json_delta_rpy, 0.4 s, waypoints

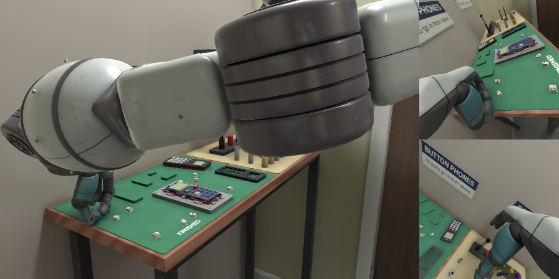R 711 -82 1058, 0 0 -100, 100 0 0, 119, tips 21 -14 152, 30 130 154, 6 130 155. L 785 433 804, 0 0 -100, -32 95 0, 0, tips 24 -46 133, 27 -70 136, 9 -53 86. Camera 254 901 1146, 47 -84 -25, -87 -49 -1

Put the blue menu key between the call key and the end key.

{"right": {"position": {"x": 0.0, "y": 0.2, "z": 0.0}}, "left": {"position": {"x": 0.1, "y": 0.0, "z": 2.9}, "thumb": {"thumb_x": 0.9, "thumb_y": -5.4, "thumb_z": -2.8}, "index": {"index_x": 0.8, "index_y": 4.9, "index_z": -2.9}, "middle": {"middle_x": 0.0, "middle_y": 0.1, "middle_z": -6.5}}}
